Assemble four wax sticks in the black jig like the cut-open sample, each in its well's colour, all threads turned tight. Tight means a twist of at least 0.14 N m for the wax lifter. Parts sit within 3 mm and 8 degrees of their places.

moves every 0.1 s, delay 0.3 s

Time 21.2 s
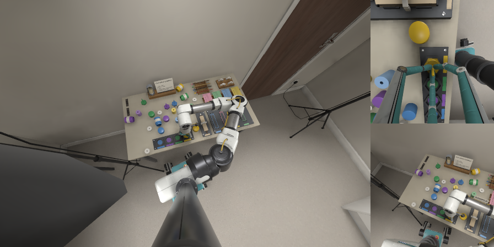C569 R506741315504600501473502404002t500493699i507505699m493504699e587671344

Rt500501500i499500500m501500500
Rt500499500i501501500m499501500
Ri501501500m499501500
Rt500498500i502501500m498501500
Rt500498500i502501500m498501500
Rt500492500i506503500m494504500
R499499499
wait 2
R499496499
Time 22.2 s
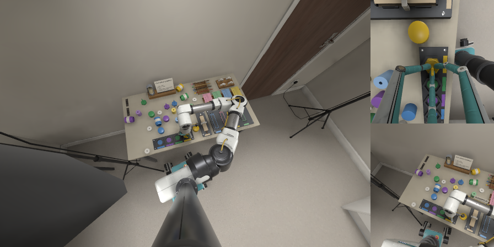C569 R506741315504600501473502404016t500486699i512508699m488507699e587671344

R499489499e503492500
R499478499e504486502
R499463499501500501500
R493456504501500502500
R476459517502500502500
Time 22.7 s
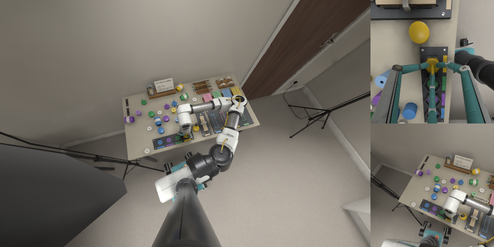C569 R506739315504600501473502404021t500483699i515509700m485509699e586671344

R459469531502500502500
R446480541501500502500
R440487546501500502500
R439491547502500503500e459494513
R438494547e459495512
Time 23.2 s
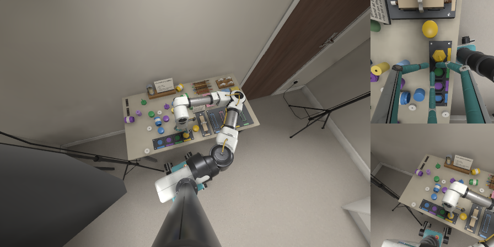C569 R496724324501600503473503404021t500483699i515509700m485509699e578664349

R438496547503500503500
R438497548503500503500
R439497548503500503500
R439497548503500503500
R439497547503500504500
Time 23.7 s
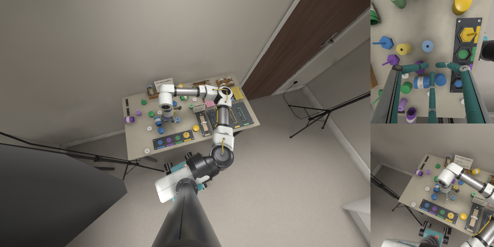C569 R473722342498600504473503404021t500483699i515509700m485509699e562662353

R439498547
R439498548503500504500
R438498548
R438499548503500503500
R438500548503500503500
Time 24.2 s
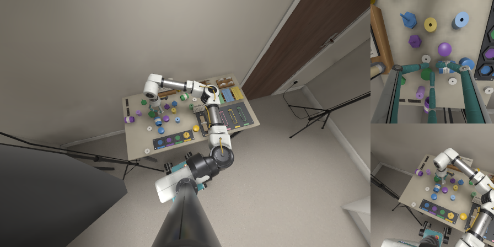C569 R448722362495600506473505404021t500483699i515509700m485509699e542661354

R438502547503500504500
R442504545503500504500
R450505539503500503500
R461507530503500502500
R473509520503500502500
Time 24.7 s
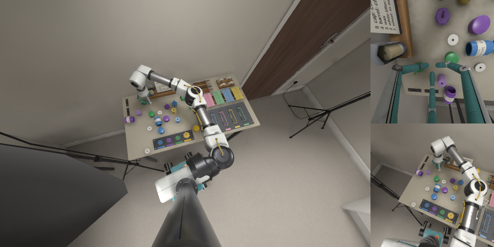C569 R421722384491599508473505404021t500483699i515509700m485509699e512657348

R483510513
R492509506
R497507502
R499504499
R500502499
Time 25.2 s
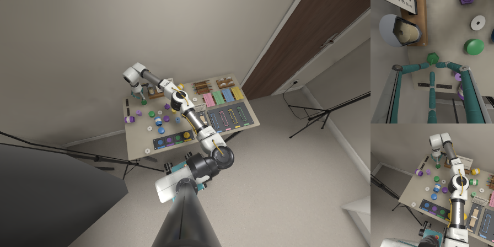C569 R410726393489599510473507404021t500483699i515509700m485509699e497655341

hold
hold
hold
hold
hold
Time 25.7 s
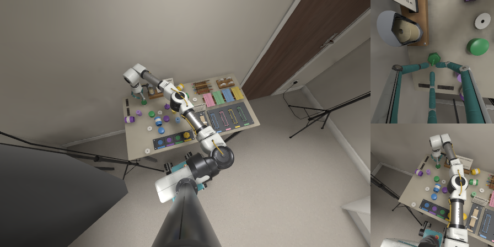C569 R410728393488599511473507404021t500483699i515509700m485509699e495656340

hold
R500498497
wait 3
R499502498
R498505499
R497511499
R497517499
R498526499
R498531498
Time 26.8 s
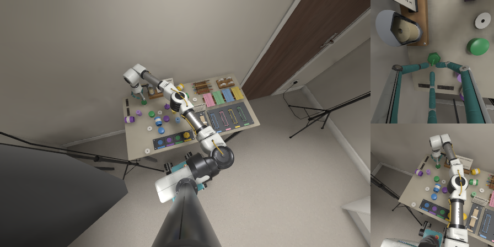C569 R409728393488599511473507404021t500483699i515509700m485509699e495656340

R500528498
R500521498
R501513499
R500507498
hold
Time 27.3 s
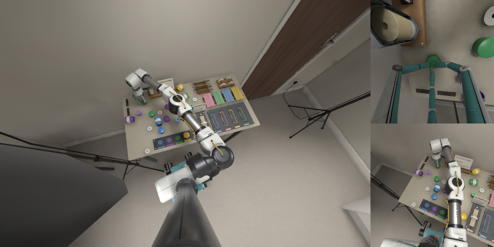C569 R408738393489599511473507404021t500483699i515509700m485509699e492661337

R500501498
hold
hold
hold
Rt500503500i498498500m502499500
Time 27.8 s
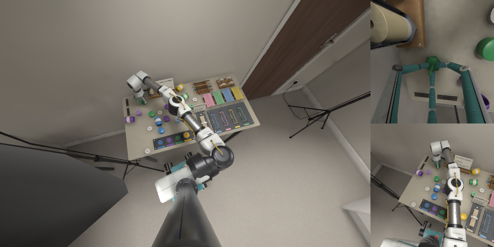C569 R408742394489599511473507404021t500483699i515509700m485509699e492662337

Rt500505500i496497500m504497500
Ri496497500
Rt500505500i495498500m504498500
Rt500505500i495498500m504498500
Rt500505500i495498500m504498500
Rt500505500i495497500m504498500
